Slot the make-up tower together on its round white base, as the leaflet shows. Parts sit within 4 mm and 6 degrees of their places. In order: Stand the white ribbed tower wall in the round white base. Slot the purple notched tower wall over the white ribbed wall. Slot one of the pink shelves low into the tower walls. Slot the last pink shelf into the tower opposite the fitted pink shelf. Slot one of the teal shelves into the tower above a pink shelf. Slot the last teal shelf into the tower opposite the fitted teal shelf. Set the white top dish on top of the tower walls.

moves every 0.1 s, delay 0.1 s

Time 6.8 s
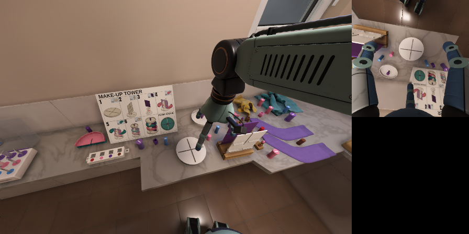C546 R532584315501600499401501514143t500418647i571541647m429541647e556505234 E507547

hold
R500496500
R500488501e500490499
R500480501501500500500e499480500
R500477503e499474500
R501483502e498476501
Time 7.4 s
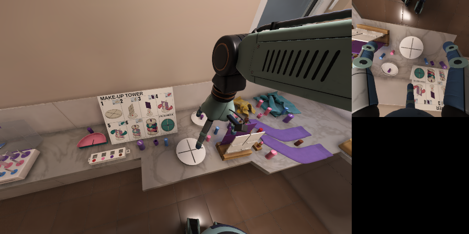C546 R532583316501600501401501514143t500418647i571541647m429541647e556506235 E507547

R500490500499500500500e498482501
R499497497
R499502497499500500500
hold
hold
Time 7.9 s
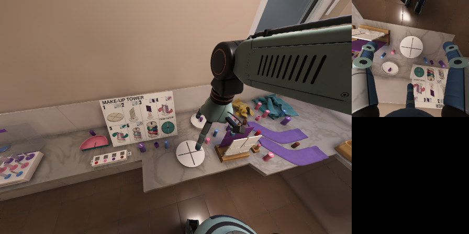C547 R532585316501600499401501514143t500418647i571541647m429541647e555504235 E507547

hold
E497500
E479497
E452494
E428490
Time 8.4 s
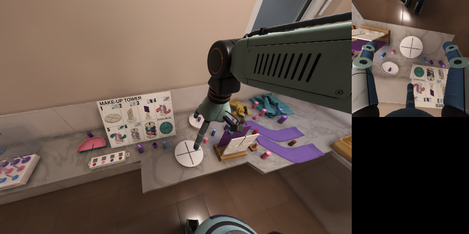C546 R529585318501600499400501509143t500418647i571541647m429541647e555505238 E505547

E421490
E439492
hold
hold
hold
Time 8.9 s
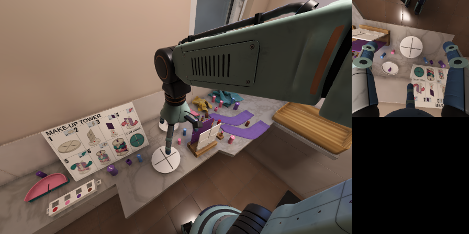C544 R501586322501600500402501478143t500418647i571541647m429541647e551505254 E487544

hold
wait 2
R501500501t500501500i499500500m501500500
R506501505500502500500t500512500i490494500m510494500
R512504510500505500500
R520507517500511500500t500511499i491495499m509495499
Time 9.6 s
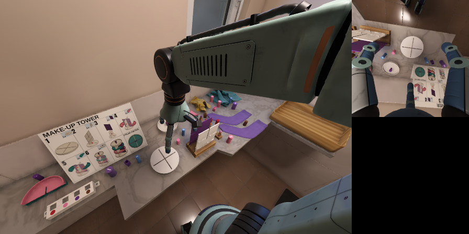C544 R502586323501600500402501479135t500425647i565538647m435538647e551505254 E486544

R528508523500518500500t500507499i491495499m509495499
R536506528500527500500t500506500i490495500m510495500
R542504530501534500500t500505500i490494500m510494500
R542506530501537499500t500506500i489494500m511494500
R541509530500538499500t500507500i490494500m510494500
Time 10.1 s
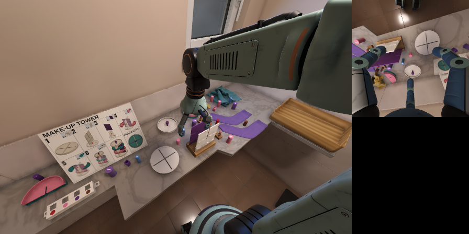C544 R519589336500600499403500525105t500437647i551529647m449529647e549506257 E486544

R541514530500539499500t500508500i490494500m510494500
R540517530501537499500t500508500i490494500m510494500
R537518528501531499500t500508500i490494500m510494500
R532517524501524500500t500509500i490494500m510494500
R523516518500515499500t500510500i490494500m510494500
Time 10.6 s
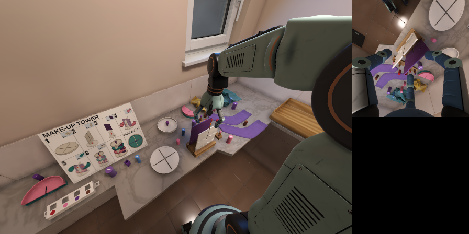C544 R540598352500600499438501578074t500448647i536521647m464521647e547507269 E486544

R514515512500508499500t500512500i490494500m510494500
R506514506t500512500i490494500m511494500
R502513501501501500500t500512500i489494500m511494500
R500508499t500512500i495497500m505497500
Rt500512500i495497500m504497500
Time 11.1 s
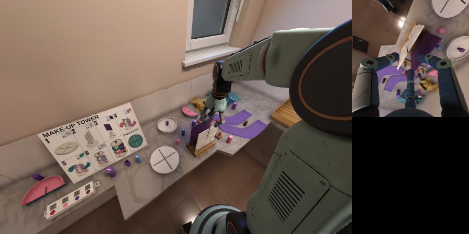C544 R546605356500600499447500585040t500466647i521512647m479512647e548509276 E486544

Rt500509500i499499500m501499500
Rt500505498i489494496m511494496
Rt500504500i499499500m501499500
Rt500508497i490494495m510495495
Rt500502501i504502502m496502502
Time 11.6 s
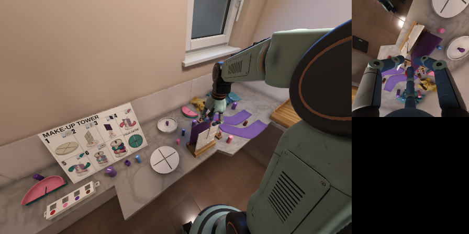C544 R546605356500600500447500585022t500478646i515509645m485509645e548509276 E486544

hold
R500501500
R500507498i503502501
R501514495m499501500
R501518495500500499500
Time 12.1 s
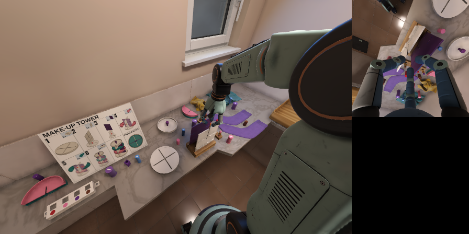C544 R546607355500600499447500585026t500479646i518510647m482510647e548509277 E486544

R500518496
R500517498
R500515499
R500514499
R500513500
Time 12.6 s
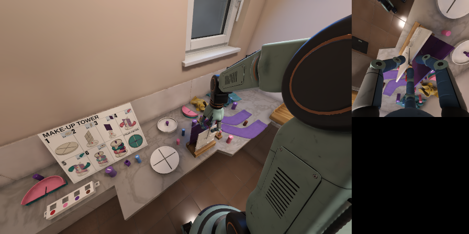C544 R546616354501600499447501585027t500479647i518511647m482511647e548510279 E486544

R500512500
R500511500
R500507500
hold
hold
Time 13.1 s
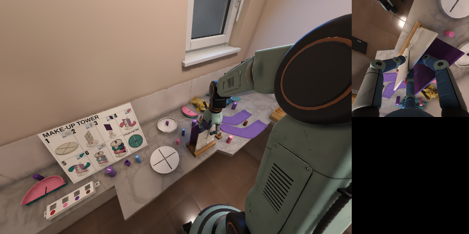C544 R546622354501600499447501585027t500479647i518511647m482511647e548511282 E486544

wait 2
Rt500505500i495497500m504497500
hold
Rt500505500i495497500m505497500
Rt500505500i495497500m505497500
Rt500505500i495497500m505498500
Rt500505500i495497500m505497500
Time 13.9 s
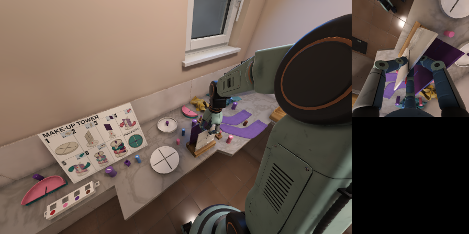C544 R546622354501600499447501585015t500485647i513508647m486507647e548511282 E486544

Rt500505500i495497500m505497500
Rt500500499i499499500m505497500
Rt500499499i499499499m506497499
Rt500506497i492495496m507495496
Rt500517492i480488487m518489487
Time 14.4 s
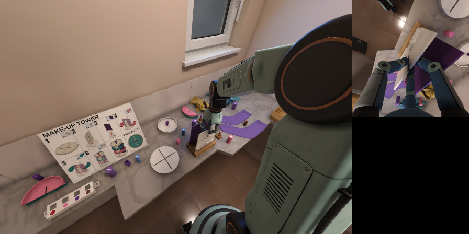C544 R546622354501600499447501585006t500487647i509506648m492505648e548511282 E486544

Rt500526485i471483476m527484476
R500494500t500527483i470482473m529482472
R500483500
R500476500
R500475500m528483473
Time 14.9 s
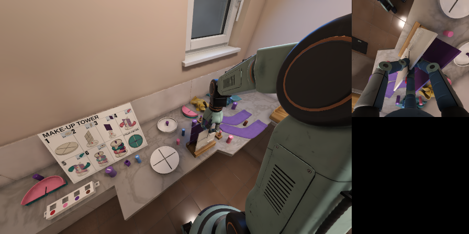C544 R546619353501600499447501585000t500491646i505504646m495504646e548510280 E486544

R500482500499500500500
R500492500
hold
hold
R499491498500498500500
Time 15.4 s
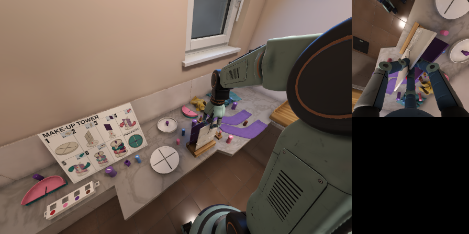C544 R546611354501600499447501585000t500491646i505504646m495504646e548509277 E486544

R499482495500496500500
R496473485500492500500
R491469474500486500500
R483468464500479500500
R474470460500473500500
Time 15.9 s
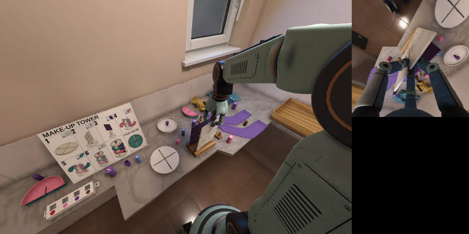C544 R544601347501600499436501577000t500491646i505504646m495504646e548507267 E486544

R464475462500469500500
R456482467499466500500
R448490476499463500500
R444498486499463501500
R442508495499463501500
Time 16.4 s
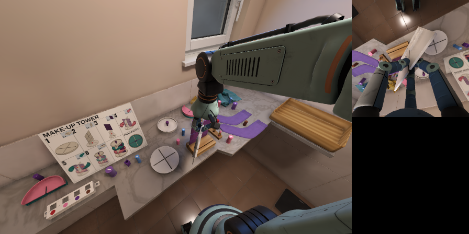C544 R524589329502600500404502529000t500491646i505504646m495504646e551505251 E486544

R443517502499463501500
R446526509500465501500
R451532513500469501500
R458537514500474501500
R466538514500480501500
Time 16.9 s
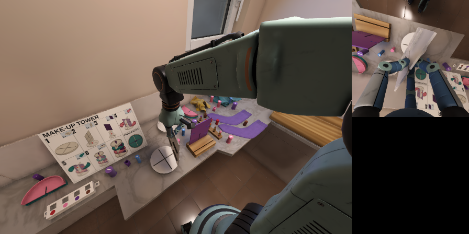C544 R496599331502600500406502466000t500491646i505504646m495504646e543507265 E486544

R478533511500487501500
R488527507500492501500
R495520503
R498514500
R500507500
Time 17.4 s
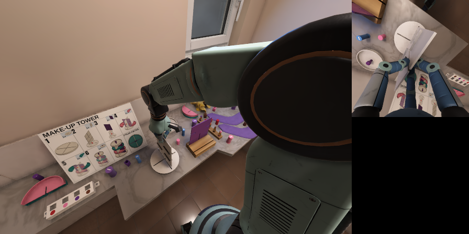C544 R485615336501600500416501445000t500491646i505504646m495504646e533511277 E486544

R500502500
hold
hold
hold
R501500498
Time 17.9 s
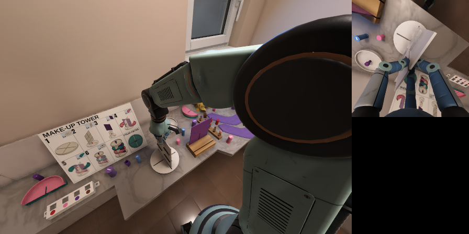C544 R485617336501600500416501445000t500491646i505504646m495504646e532511278 E486544

R502501497
hold
R501500499
R500501500
R500503500
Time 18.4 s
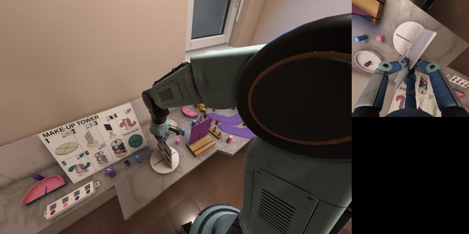C544 R485618335501600500416501445000t500491646i505504646m495504646e533511277 E486544

R500505500
R500505500
R500504500
R500505500
R500507500m528482474
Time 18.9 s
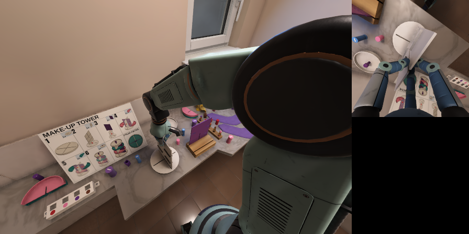C544 R485620335500600500416501445000t500491646i505504646m495504646e532511278 E486544

R501508499
hold
hold
R500504500
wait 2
R500499500
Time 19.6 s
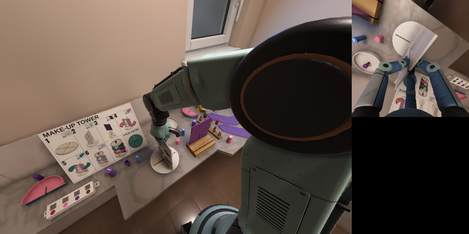C544 R485621335500600500416501445000t500491646i505504645m495505646e531512279 E486544

R500495500
R500492500
R500492499
R500497500
R500503500
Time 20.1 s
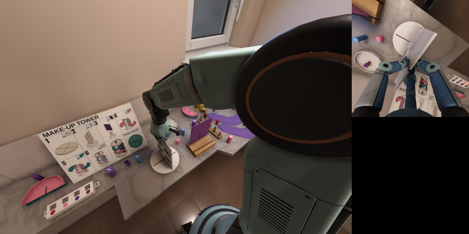C544 R485618335501600500416501445000t500491646i505504646m495505646e532511278 E486544

hold
R500501500
hold
hold
hold
R500498499501500501500
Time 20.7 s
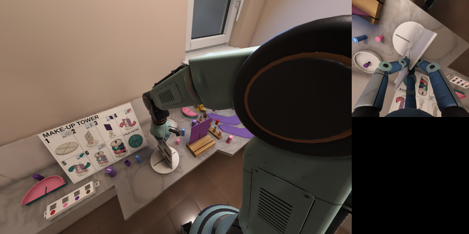C544 R485619335501600500416501445000t500491646i505504646m495505646e532511278 E486544

R500496499502501501500
R500497499502501501500
hold
hold
hold
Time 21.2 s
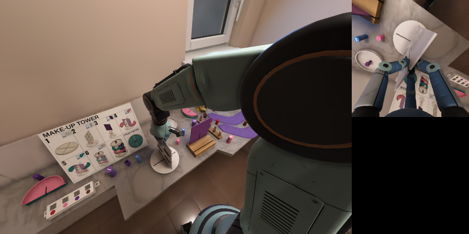C544 R485618334499600503416501446000t500491646i505504646m495505646e533511276 E486544

hold
R501500499
R501500499500499500500
R501502500
R500504500
R500505500
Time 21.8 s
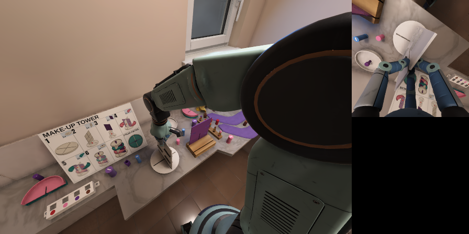C544 R486619334499600503416501445000t500491646i505504646m495505646e533511276 E486544

R500505500
R500506499
R500508499
hold
hold
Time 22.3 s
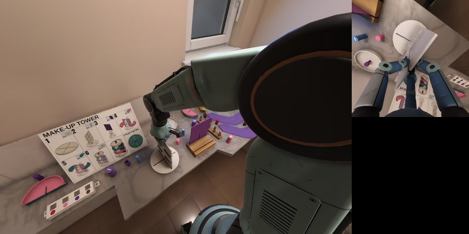C544 R485620335499600503416501445000t500491646i505504645m495505646e533511277 E486544

R501508500
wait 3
R500503499
R500497499
R501493499
R501490500
R500495500
R500502500
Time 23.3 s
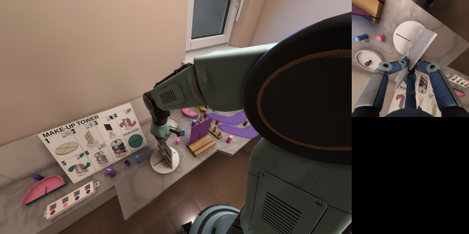C544 R486617334499600502416501445000t500491646i505504645m495505646e534510276 E486544

R500504500
hold
R500500500
hold
hold
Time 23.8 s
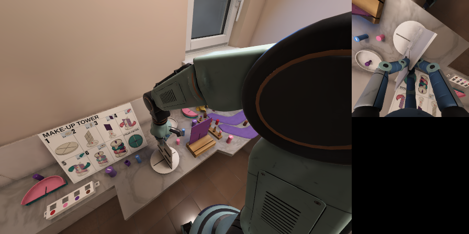C544 R486618334499600502416501445000t500491646i505504645m495505646e533510276 E486544

R499500500
hold
R499502500
R499504500
R500504500
R500503499
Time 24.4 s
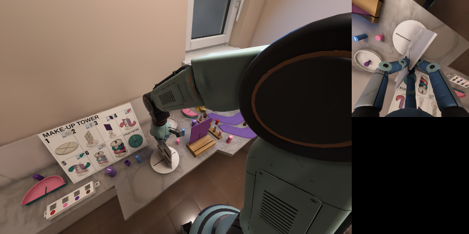C544 R485619334499600502416501445000t500491646i505504645m495505646e533511277 E486544

R500504499
R500504500
R500504500
R500503500
hold
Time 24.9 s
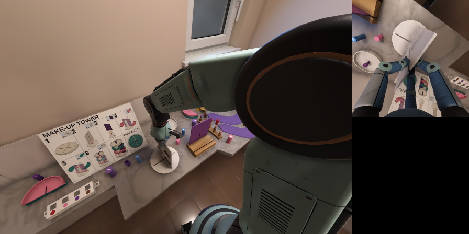C544 R485622334499600502416501445000t500491646i505504645m495505646e532511277 E486544

R501500500
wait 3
R500501500t500513493i484490489m516490489
Rt500500501i499500500m501500500
Rt500498500i502501500m498501500
Rt500496500i503502500m497502500
Rt500490499i510505499m490505499
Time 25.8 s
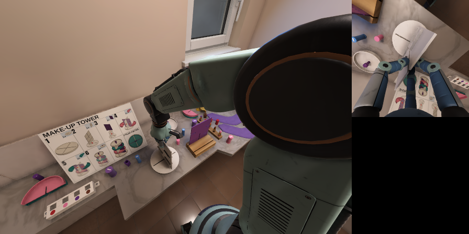C544 R485622334499600503416501445004t500488647i507506646m493506647e532511278 E486544

Rt500488499i510504500m490504500
Rt500493500
Ri505502501m495502501
hold
hold
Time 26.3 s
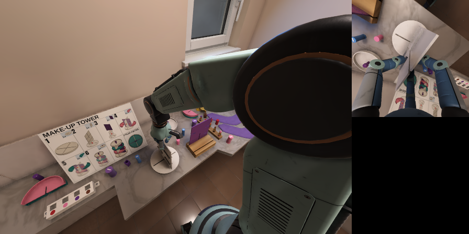C544 R485622334499600502416501445025t500478646i517510646m483510646e532511278 E486544

Ri501500500m499500500
R500495499
R499487499
R499480500500501500500
R500477500
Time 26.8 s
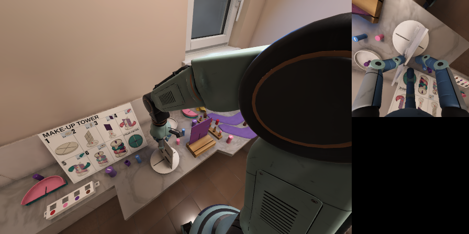C544 R485618334499600503416501445027t500478646i518510646m482511647e533511276 E486544

R506479503500503500500
R516482509500508500500
R529483517499517500500
R540483523499526500500
R546485527499534500500
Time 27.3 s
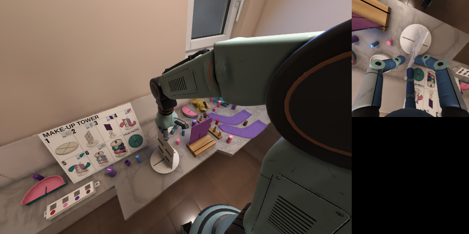C544 R494608339499600502407500462027t500478646i518510646m482511647e538509273 E486544

R549488528499540500500
R548494528499542500500
R547498528500543499500
R547502528500542499500
R548504529500542500500
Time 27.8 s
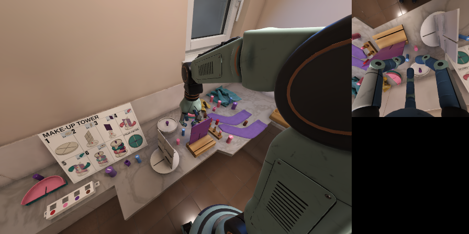C544 R520603354500600501407500536027t500478646i518510646m482511647e543509275 E486544

R548504529500539500500
R547500528500533500500
R539497523500524500500
R527495515500515500500
R516499509501508499500
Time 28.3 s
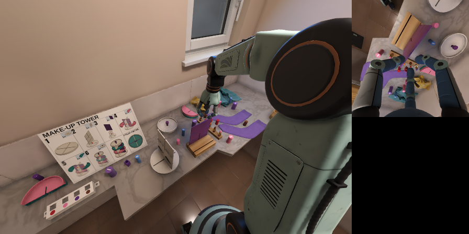C544 R543603367499600500443499582027t500478646i518510646m482511647e547512285 E486544

R506508504
R501511501
hold
hold
R500500499
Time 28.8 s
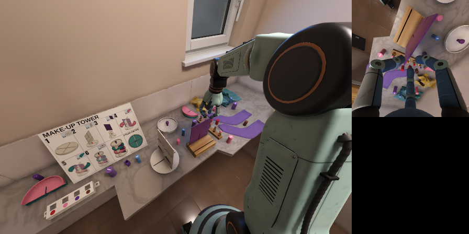C544 R546606369500600501447499585027t500478646i518510646m482511647e548513288 E486544

hold
hold
R500508501499500500500
R501515503
R501518503499500500500
R500517502
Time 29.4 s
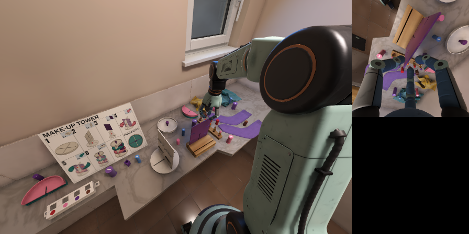C544 R546610370500600500447500585027t500478646i518510646m482511647e548514289 E486544

R500516500
R500514500500500499500
R500513500
R500512500
R500507500
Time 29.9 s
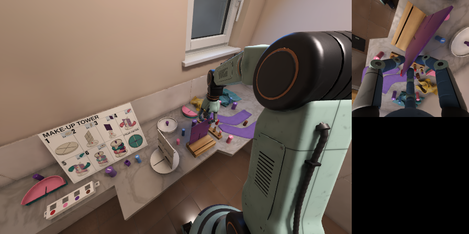C544 R546618370501600499447501585027t500478646i518510646m482511647e548516293 E486544

hold
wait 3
Rt500505500i496498500m504497500
hold
Ri496498500m504497500
Rt500505500i496497500m505498500
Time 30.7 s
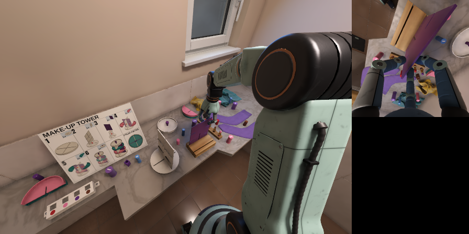C544 R546619370501600499447501585021t500482646i516509647m484509647e548516294 E486544

Ri496497500m505498500
Rt500504500i496497500m505498500
Rt500505500i496498500m505497500
Ri495498500m505497500
Rt500499500i497499500m505497500
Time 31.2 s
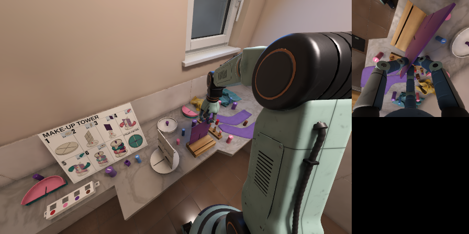C544 R546619370501600499447501585009t500487647i511506647m490506647e548516294 E486544

Rt500501499i499499499m504497499
Rt500511494i488492492m512492491
Rt500521488i477486482m523486481
Rt500527483i470482474m529482472
Ri472483475
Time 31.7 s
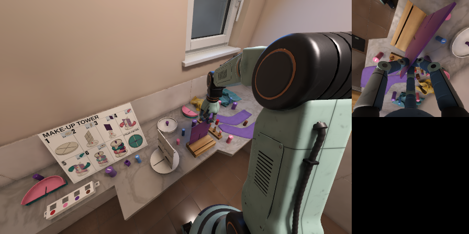C544 R546619370501600499447501585001t500489646i506504645m495504646e548516294 E486544

R500495500
R500488500
R500480500
R500475500
R498473499
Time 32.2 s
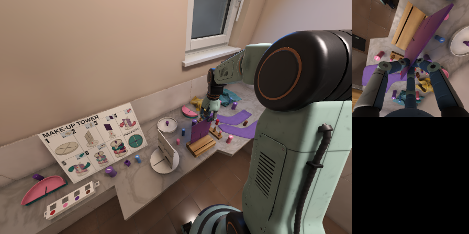C544 R546615370501600499447501585000t500490646i506504645m495504645e548515292 E486544

R495474497499499501500
R490471493
R485463490499499502500
R480456488498499503500
R476452488497499503500
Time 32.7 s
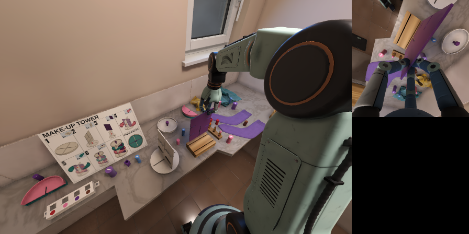C544 R542598367500600499446501584000t500490646i506504645m495504645e547512285 E486544

R473452489497499503500
R471453489497499504500
R467455488497499505500
R463459487497499504500
R459467485496499504500
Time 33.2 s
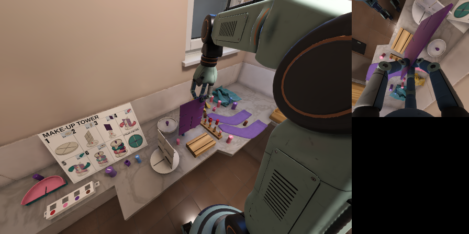C544 R527573361493600494445501583000t500490646i506504645m495504645e545510279 E486544

R454475480496499504500
R456485476497499503500
R463496474498499503500
R472504477
R484509484
